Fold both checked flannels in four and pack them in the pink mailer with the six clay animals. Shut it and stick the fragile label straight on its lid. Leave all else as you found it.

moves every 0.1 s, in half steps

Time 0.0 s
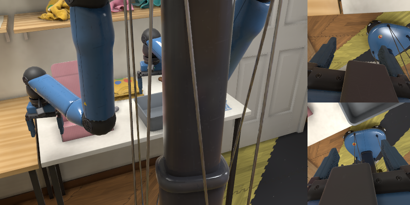C528 R499642540500600500599500513094e547607480 L398659491500600500599500513094e460614441

hold
B501498501
B504493502
B509485505
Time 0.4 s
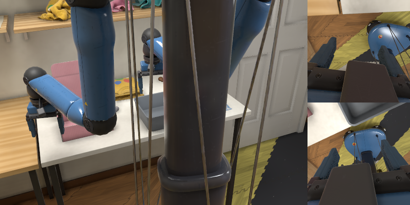C528 R500642540500600500599500514094e548607481 L399659491500600500599500514094e461614442

B514478507
B517471509
B521465511
B525459513
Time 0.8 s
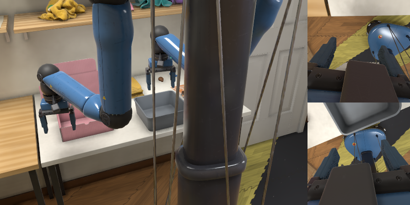C528 R509642550500600500599500517094e558607491 L410659498500600500599500517094e472614449

B528454515
B530450516
B532447517
B534444518
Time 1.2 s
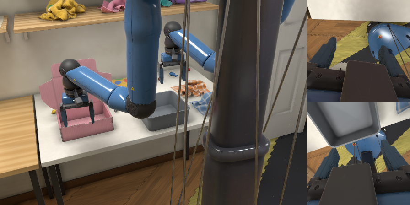C528 R523642566500600500598500522094e574607509 L427659509500600500598500522094e490614463

B536442519
B537441520
B536442519
B535443518
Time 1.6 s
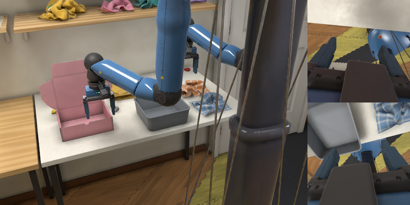C528 R539642587500600500596500528094e593607532 L446659524500600500596500527094e512614481

B534444518
B532447518
B530451516
B527455515
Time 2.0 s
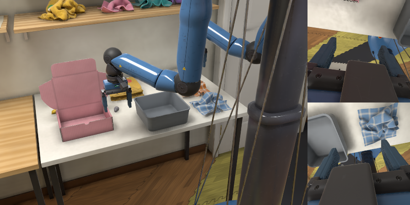C528 R551642605500600500595500533094e608607554 L462659537500600500595500532094e530614498

B524460513
B521466511
B517472509
B512479507
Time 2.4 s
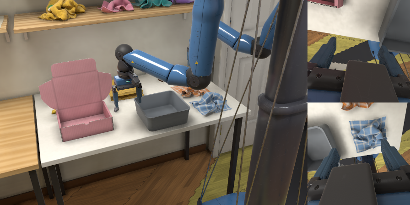C528 R558643616500600500593500536094e618607568 L472659546500600500593500536094e542614510

B508486504
hold
hold
hold
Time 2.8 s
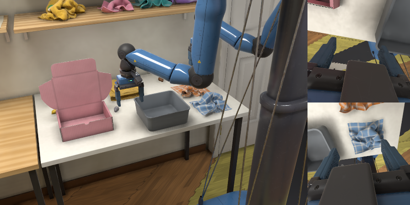C528 R559642618500600500593500536094e620607571 L473659547500600500593500536094e544614513

hold
hold
hold
hold
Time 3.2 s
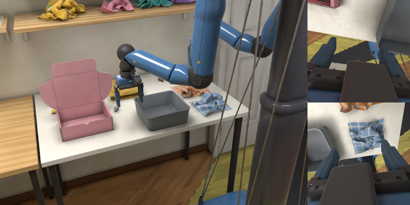C528 R559642618500600500593500536094e620607571 L473659547500600500593500536094e544614513

hold
hold
hold
R509506493500500500497 L523500509500500500497
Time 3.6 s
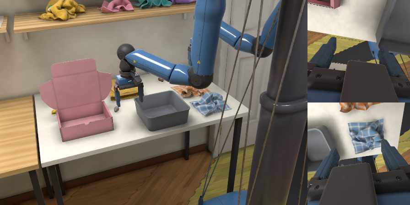C528 R559642617500600500593500536094e620607571 L473659547500600500593500536094e544614513

R520514489500500500491 L549500519500500500491
R532522484 L573498526
R539526481500500500484 L590498532500500500484
R539528477 L595500535
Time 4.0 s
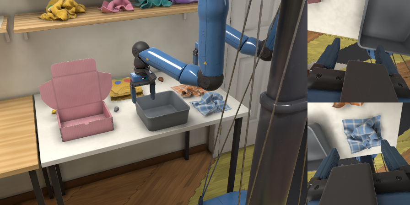C528 R566648614500600500593500536094e626610567 L490659553499600500593501536078e553614508

R537528476500500500478 L595502535501500498494
R536528477 L594504534
R538528478500500500485 L594506534501500498494
R538528478 L593506536
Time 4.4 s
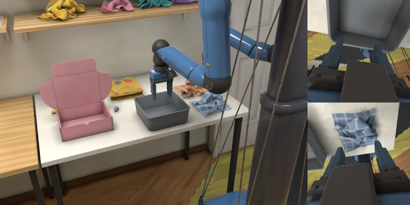C528 R575654609500600500593500536066e635612561 L511660561500600500593501536066e558613498

R538528478500500500494 L593504536501500498494
R538528478 L593504536
R538528478500500500493 L592506533501500498494
R538528478 L591506535
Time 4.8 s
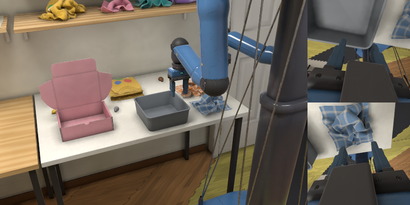C528 R583660604500600500593500536053e643614554 L531661569499600500593501536054e554612492

R536528477500500500494 L591508535501500498494
R536528477 L591516535
R537528480500500500495 L589524534501500498495
R534526481 L581528531
